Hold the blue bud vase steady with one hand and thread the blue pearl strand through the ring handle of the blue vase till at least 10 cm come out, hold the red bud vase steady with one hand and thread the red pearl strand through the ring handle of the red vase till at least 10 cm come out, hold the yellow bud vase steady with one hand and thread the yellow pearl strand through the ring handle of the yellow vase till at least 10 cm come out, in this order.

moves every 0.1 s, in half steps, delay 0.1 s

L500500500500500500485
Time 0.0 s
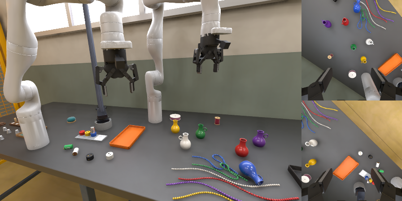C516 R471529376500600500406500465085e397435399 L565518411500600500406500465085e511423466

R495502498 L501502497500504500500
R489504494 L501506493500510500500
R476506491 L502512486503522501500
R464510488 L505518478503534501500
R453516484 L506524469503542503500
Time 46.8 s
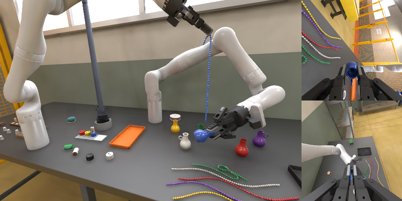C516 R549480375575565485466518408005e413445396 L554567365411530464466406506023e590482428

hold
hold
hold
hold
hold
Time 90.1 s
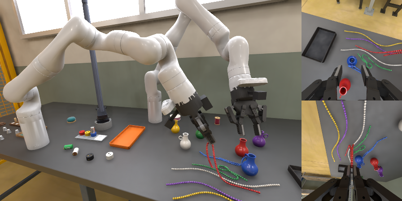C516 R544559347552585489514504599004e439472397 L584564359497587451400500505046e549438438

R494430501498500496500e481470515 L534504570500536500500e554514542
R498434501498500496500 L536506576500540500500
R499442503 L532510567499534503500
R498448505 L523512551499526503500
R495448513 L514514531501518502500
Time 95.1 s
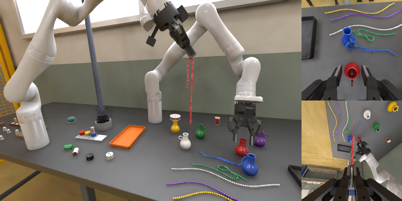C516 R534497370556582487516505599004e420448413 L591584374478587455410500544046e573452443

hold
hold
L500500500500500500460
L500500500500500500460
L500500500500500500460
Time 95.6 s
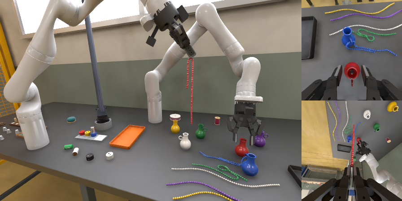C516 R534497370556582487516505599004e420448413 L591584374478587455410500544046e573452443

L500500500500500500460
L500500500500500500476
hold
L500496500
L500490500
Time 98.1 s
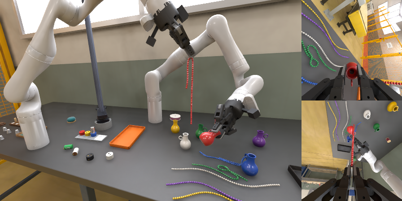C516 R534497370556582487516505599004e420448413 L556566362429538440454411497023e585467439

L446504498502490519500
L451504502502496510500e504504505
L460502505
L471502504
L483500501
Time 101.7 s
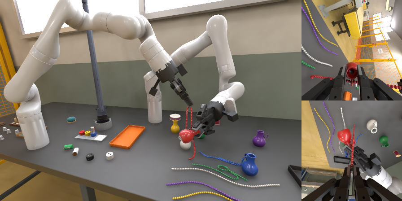C516 R534539370556582487516505599004e423451417 L540564365429530437466406494023e586467441

hold
hold
hold
hold
hold
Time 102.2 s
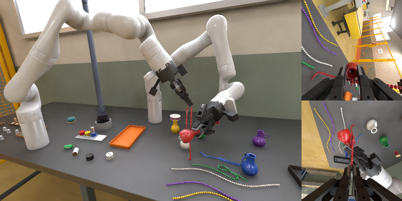C516 R534539370556582487516505599004e423451417 L540564365429530437466406494023e586467441

hold
hold
hold
hold
hold
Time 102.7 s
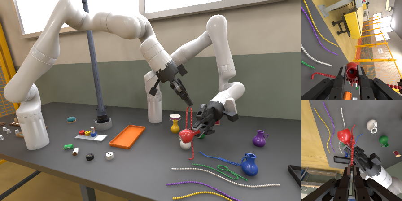C516 R534539370556582487516505599004e423451417 L540564365429530437466406494023e586467441

hold
hold
hold
hold
hold
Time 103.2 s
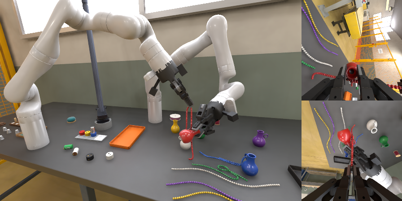C516 R534539370556582487516505599004e423451417 L540564365429530437466406494023e586467441

hold
R494504507
R488508516
R483516530
R477524537
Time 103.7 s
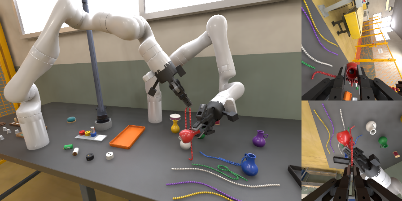C516 R533540372556582487516505599004e422450418 L540564365429530437466406494023e586467441

R472538541
R471548544
R475562537
R483568530e510510513
R489572516
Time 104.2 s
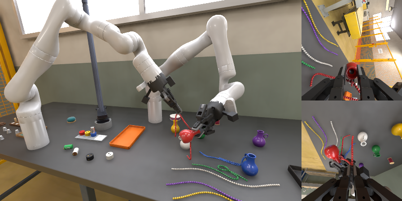C516 R526552383556582487516505599004e419448423 L540564365429530437466406494023e586467441

R494572511
R498562501
R499550498
R501534497
R499522498500500500530
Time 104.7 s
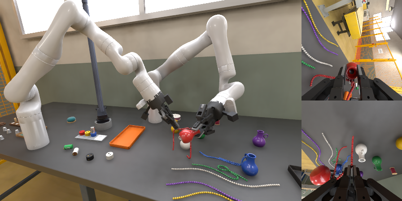C516 R525569385556582487516505599004e425453420 L540564365429530437466406494023e586467441

R500512500
hold
hold
hold
hold
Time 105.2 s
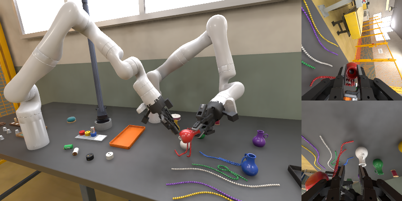C516 R525573385556582487516505599035e426454419 L540564365429530437466406494023e586467441

hold
hold
R498498501
R496492506 L508496503499500498500
R492486512 L517492508499502492500
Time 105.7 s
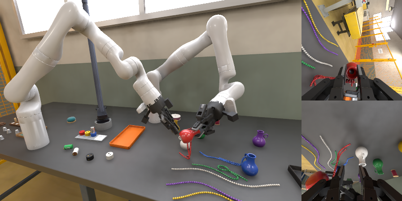C516 R524573385556582487516505599035e426454419 L540564365429530437466406494023e586467441

R490480513501500502500 L531488515498506486500
R489478505 L539484520498510481500
R494478483502498504500 L552480523496512476500
R500484456502498505480 L557476525496514471500
R509494422503498507500 L561476530495514469500
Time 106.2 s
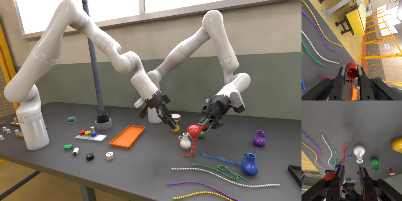C516 R522567386555583488515505599035e423451421 L549561369430539440452412499023e581460445

R516504403505496511500e532530440 L561478530495516469500
R519506391505496511500 L562482527495516469500
R521504390504496509500 L562484527497514469500
R518506389504498509500 L562488527497514469500
R519508391504498509500 L563492529494514468500
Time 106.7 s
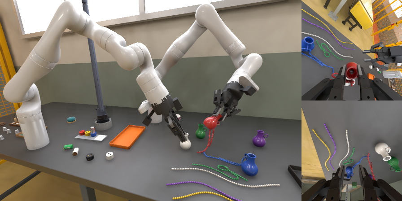C516 R527567360547588492512503599035e430460404 L566555377437558448428431511023e573451449

R516518403503496507500 L563496529495514469500
R515528421504496505500 L565494528495514469500
R511536447503498503500e523558453 L562494527495514469500e488486518
R507536466501500502500 L562494527494514468500e487486521
R504532485 L562494527496514467500e486486517
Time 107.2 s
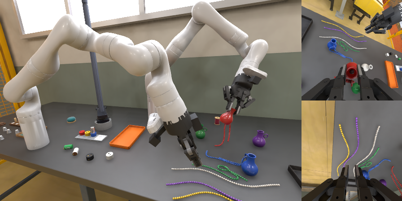C516 R531573336541591496509500600015e438477385 L584554385450573453413457525023e570447453

R501524493 L561494530497514469500
R503512501 L563494529495512469500
R501504502500500500500 L561496528495512469500
L549504517497512473500
L536512508498510477500
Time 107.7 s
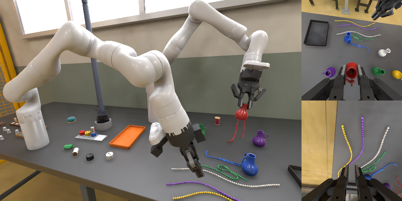C516 R531579334541591496509500600015e440481383 L602552393468583455409486538023e567444457

L514528492499508483500
L494542476499504487500
L473558464499502494500
L463564457
L457568453
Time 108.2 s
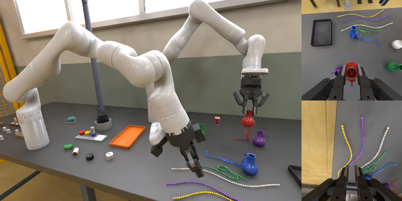C516 R531579334541591496509500600015e440481383 L604562390478587455410500544023e567444455

L460562454
L462556460
L467548465
L474538472
L482526480
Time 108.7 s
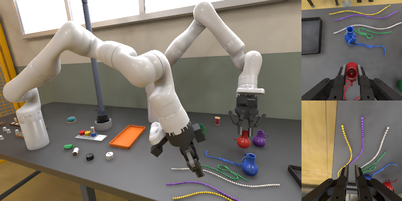C516 R531578334541591496509500600015e440481383 L594579378478587455410500544023e572450447

L487518486
L491510491
L497506497
L499504498
hold
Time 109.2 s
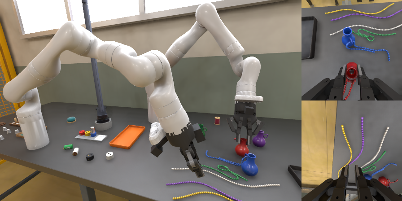C516 R531578334541591496509500600015e440481383 L591584374478587455410500544023e573452444

hold
hold
R502506499 L500500500500500500522
R506514499
R511526500
R514532498500502500500 L502496504
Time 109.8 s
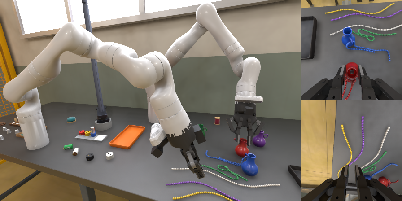C516 R532580334541591496509500600015e440482383 L591584374478587455410500544037e574453444

R518540496 L504486509
R521544497 L506474513e491486519
R519544498 L507458516
R516536497 L509444516
R512524497 L508442514
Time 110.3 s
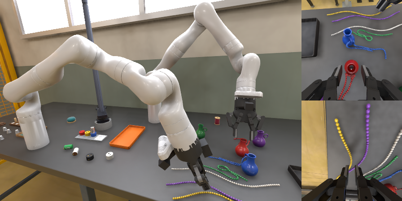C516 R537591334540592496510500600015e444493380 L592578377478587455410500544046e571449447

R508518499 L505448511
R507512501 L504458505
L503470503
R502500499 L498486501
hold
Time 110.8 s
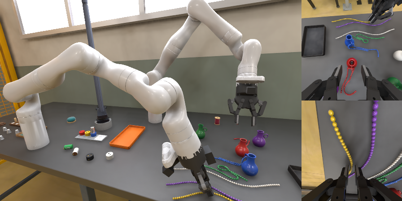C516 R539595333540591496510500599015e445498379 L593565379478587455410500544046e564443450

hold
hold
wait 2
R500500500500500500485
hold
hold
